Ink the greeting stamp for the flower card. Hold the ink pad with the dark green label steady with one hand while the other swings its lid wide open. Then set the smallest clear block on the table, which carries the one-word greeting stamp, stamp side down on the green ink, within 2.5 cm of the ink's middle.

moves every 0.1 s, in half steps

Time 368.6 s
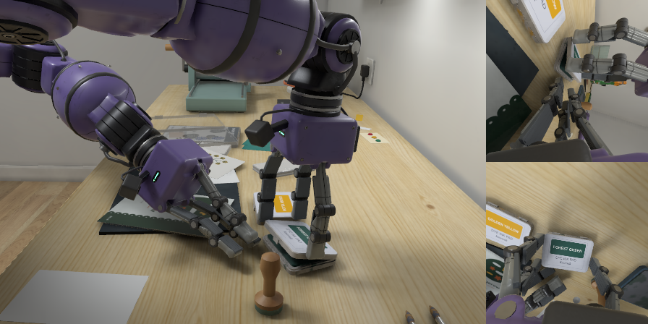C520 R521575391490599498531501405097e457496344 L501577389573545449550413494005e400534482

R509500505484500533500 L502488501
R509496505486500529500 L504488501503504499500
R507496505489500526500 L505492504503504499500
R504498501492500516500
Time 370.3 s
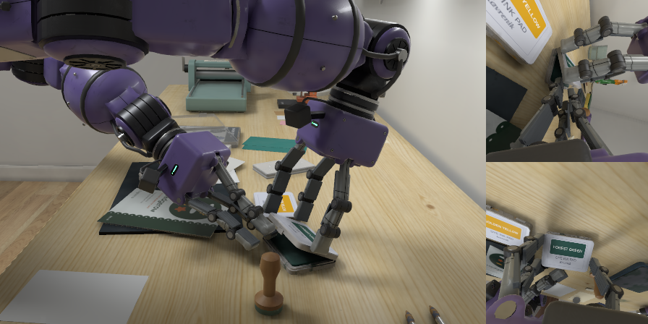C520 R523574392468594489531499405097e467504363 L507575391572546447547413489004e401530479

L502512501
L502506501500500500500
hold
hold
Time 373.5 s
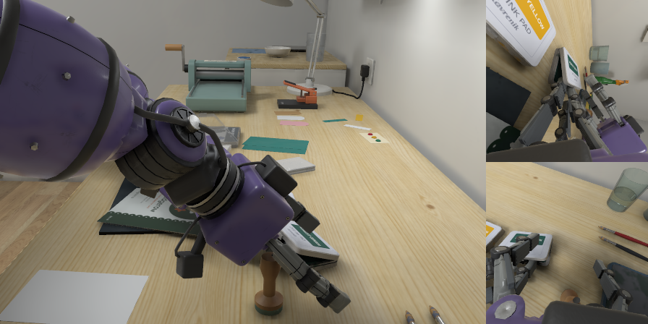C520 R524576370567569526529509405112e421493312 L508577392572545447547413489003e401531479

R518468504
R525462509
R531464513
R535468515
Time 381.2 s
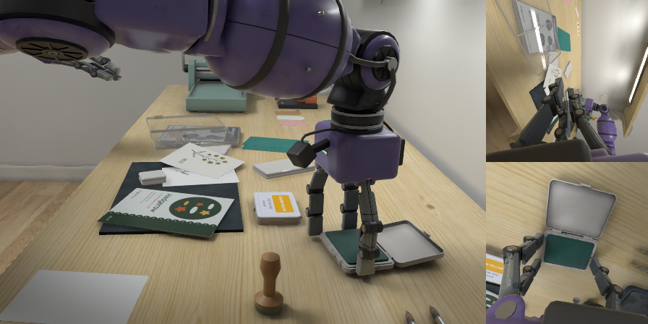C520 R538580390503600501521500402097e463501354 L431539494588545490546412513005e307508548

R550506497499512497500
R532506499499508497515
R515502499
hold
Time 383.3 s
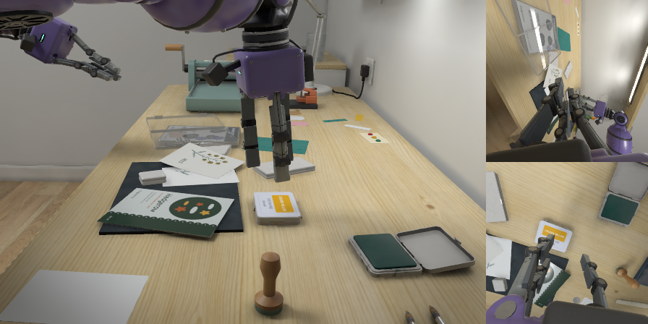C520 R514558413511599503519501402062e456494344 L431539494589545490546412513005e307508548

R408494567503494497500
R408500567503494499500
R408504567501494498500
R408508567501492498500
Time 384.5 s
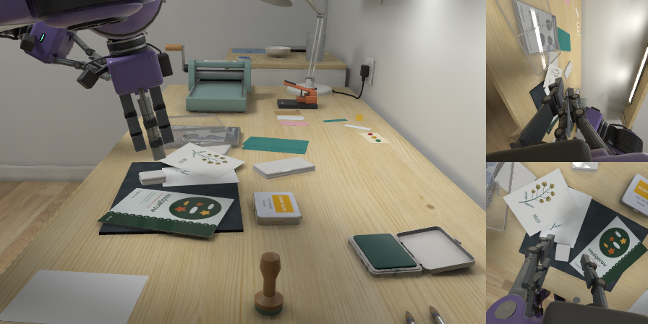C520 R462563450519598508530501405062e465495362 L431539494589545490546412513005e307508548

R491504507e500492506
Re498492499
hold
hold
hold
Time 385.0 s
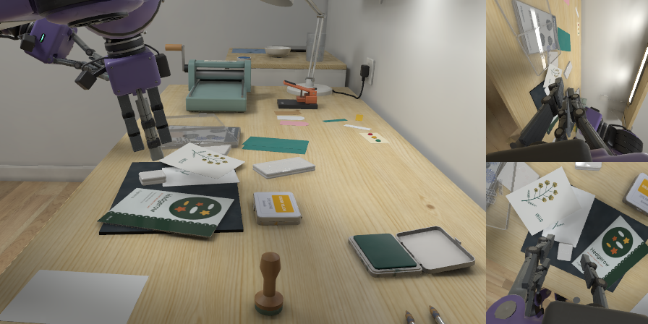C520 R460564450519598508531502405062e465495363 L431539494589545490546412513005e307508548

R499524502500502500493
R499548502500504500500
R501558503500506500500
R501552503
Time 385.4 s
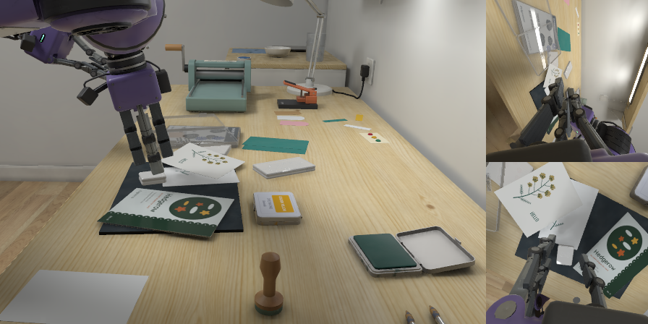C520 R460571451519598508529502404057e466497365 L431539494588545490546412513005e307508548

R499532502500502500500
hold
hold
R500500500500500500473
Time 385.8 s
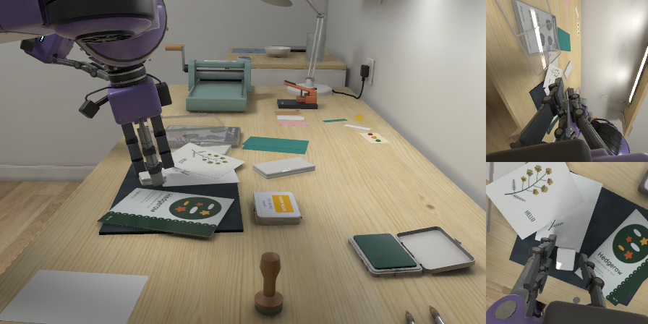C520 R460576451519598507527502404055e467499366 L431539494589545490546412513005e307508548

R500500500
hold
hold
hold
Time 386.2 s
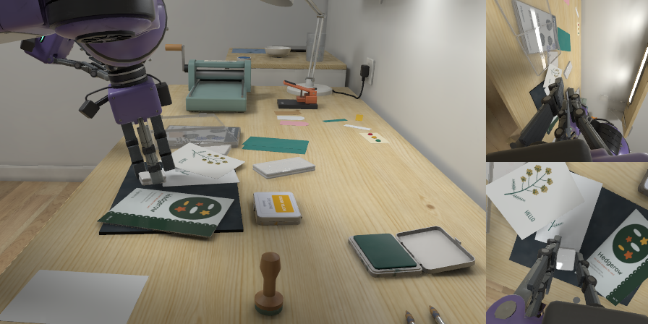C520 R460576451519598507527502404035e467499366 L431539494589545490546412513005e307508548

hold
hold
hold
R500500500500500500490
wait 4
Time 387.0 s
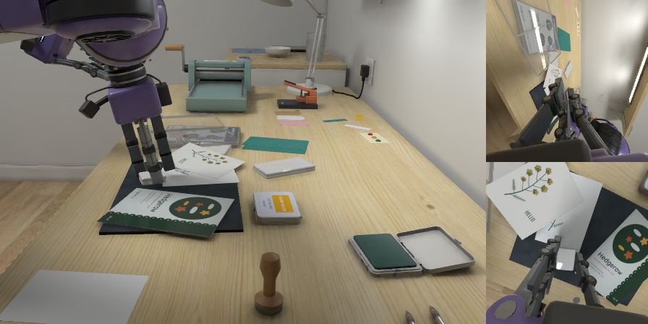C520 R460576451519598507527502404035e467499366 L431539494589545490546412513005e307508548

hold
R500488500
R500476500
R505460498
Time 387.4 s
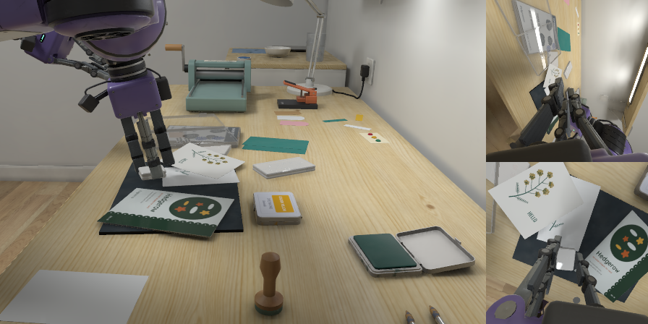C520 R460573451519598507527502404035e467498366 L431539494589545490546412513005e307508548

R515450488
R540454472500502500500
R564468457500504500500
R581482446500506500500
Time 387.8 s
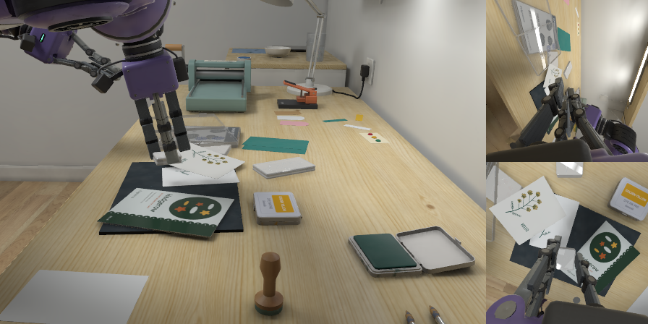C520 R471564444519598507525502403035e463495357 L431539494589545490546412513005e307508548

R587488442498508499500
R587490440499508497500
R587492442501508498500
R587494442500508500500
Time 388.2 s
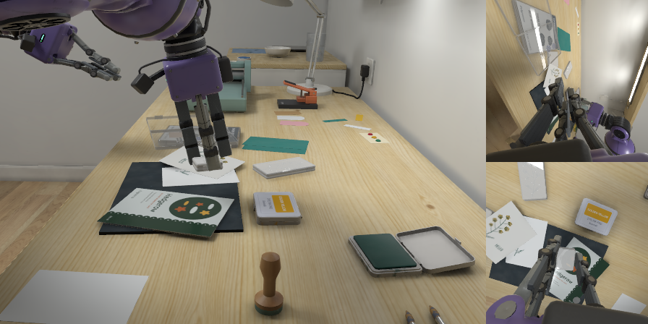C520 R490562431519598506519502402035e458494347 L431539494589545490546412513005e307509548

R587496440498506499500
R587498440499506497500
R587498440501508498500
R587500442501508498500
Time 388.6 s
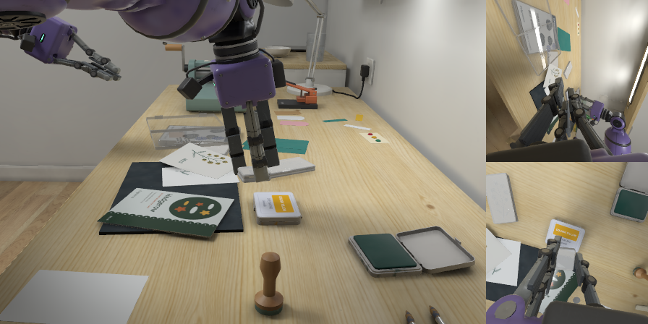C520 R510562418519598505514502401035e455494343 L431539494589545490546412513005e307509548

R587504442499506497500
R587506442499506497500
R587506442499508497500
R587508442501508498500
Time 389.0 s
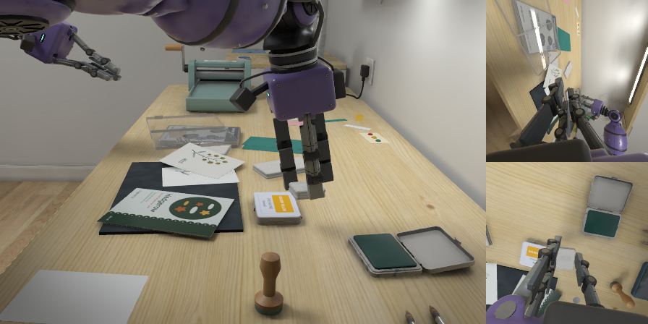C520 R526563407520598504510502401035e456495344 L431539494589545490546412513005e307509548

R584512443501506498500
R578514447499506497500e517504529
R567512454499506497500e521502531
R557508465499504497500e518508528
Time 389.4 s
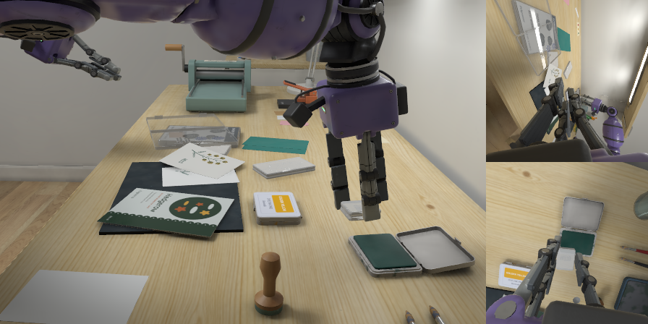C520 R545565394520598503505502400035e460496349 L431539494589545490546412513005e307508548

R542512470498504499500
R524506485
hold
R499500502
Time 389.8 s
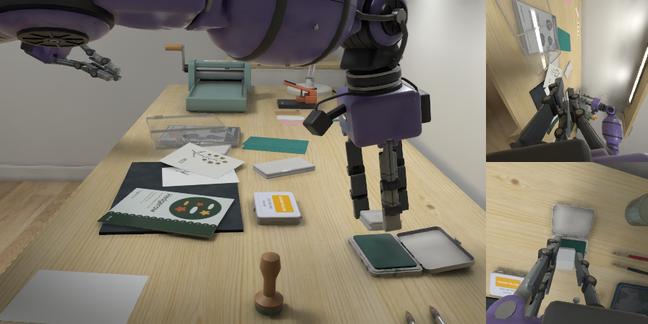C520 R550567391520598502504502400035e462498352 L431539494589545490546412513004e307508548

hold
hold
hold
R505512498
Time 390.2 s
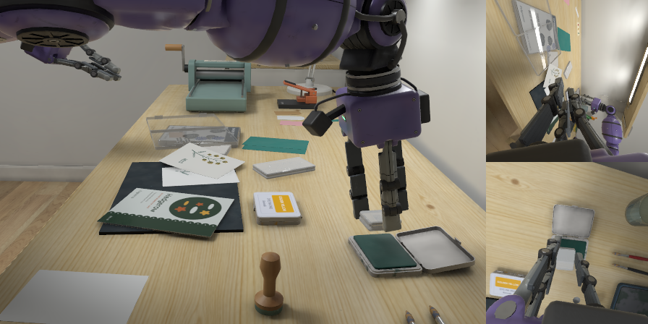C520 R550567391520598503504502400035e462498352 L431539494589545490546412513004e307508548

R510526495
R511534493
R511530493
R506520494
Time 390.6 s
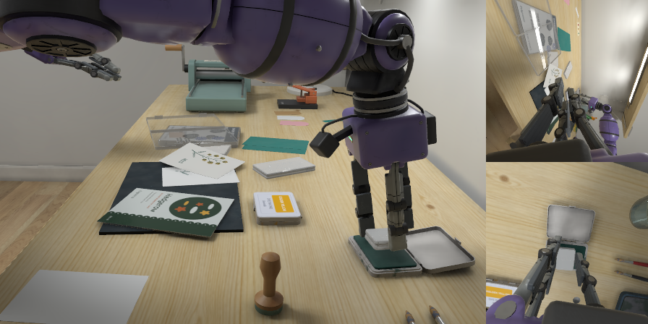C520 R552574390520598502504502400035e463500354 L431539494588545490546412513004e307508548

R503512499
R500506500
hold
hold
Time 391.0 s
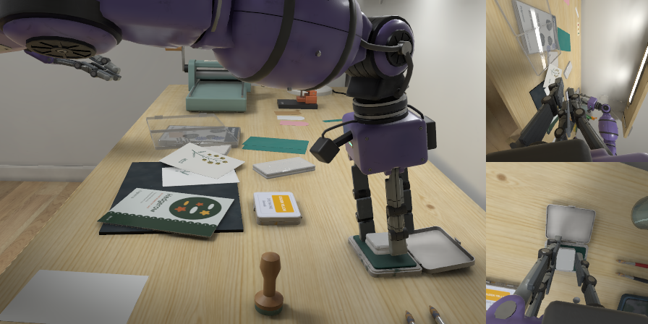C520 R552575390521598503504502400035e463500355 L431539494589545490546412513005e307508548

R500502500500500500520
hold
hold
hold
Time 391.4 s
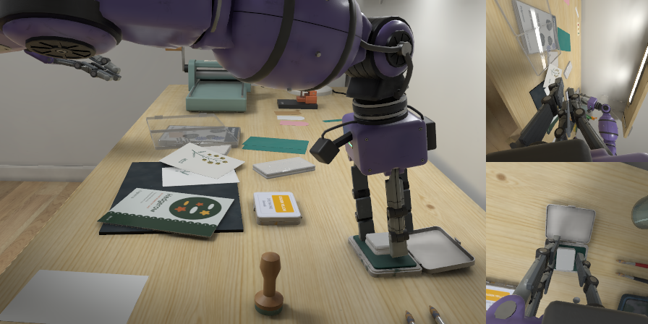C520 R552575390521598503504502400047e463500355 L431539494589545490546412513005e307508548

hold
hold
R498488499
R496470499
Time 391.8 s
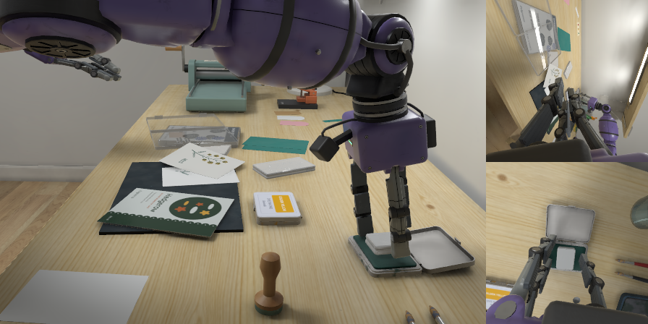C520 R552573390521598502504502400055e463500354 L431539494588545490546412513005e307508548

R490448499
R481430500
R473420497
R465422496
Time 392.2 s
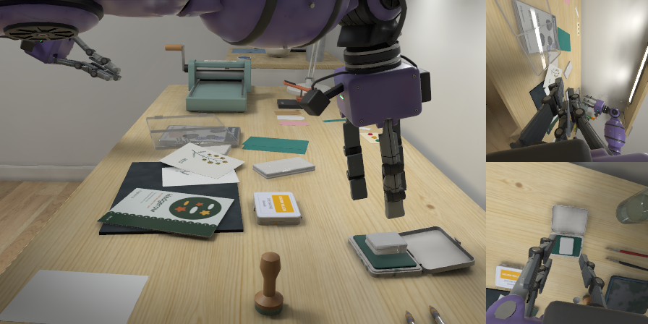C520 R548560389521598503504502400055e460496349 L431539494589545490546412513005e307508548

R457428495
R449432495
R451444493
R462460495
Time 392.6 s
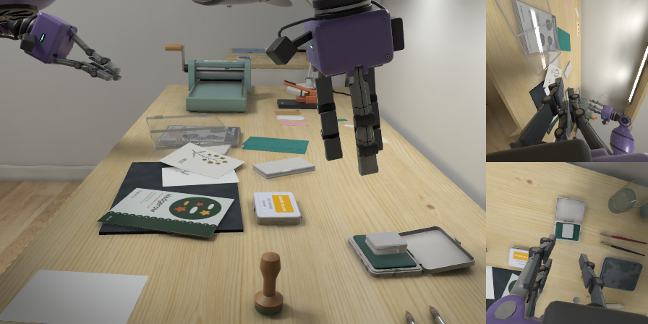C520 R537544388521598503504502400055e454493341 L431539494589545490546412513005e307508548

R475480498
R489494500
hold
R500500500
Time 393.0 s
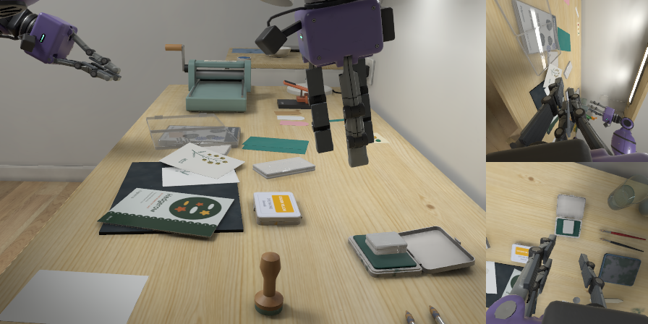C520 R535542388521598503504502400055e453492339 L431539494589545490546412513005e307508548

hold
hold
hold
hold
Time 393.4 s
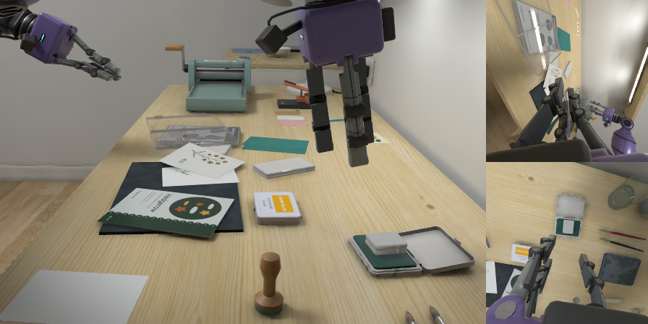C520 R535542388521598503504502400055e453492339 L431539494589545490546412513005e307508548

hold
hold
hold
hold
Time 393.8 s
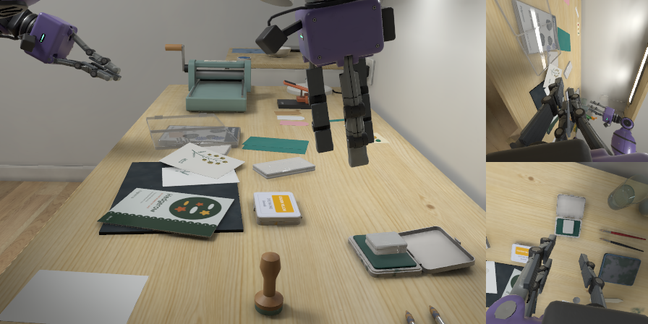C520 R535542388520598503504502400055e453492339 L431539494589545490546412513005e307508548

done
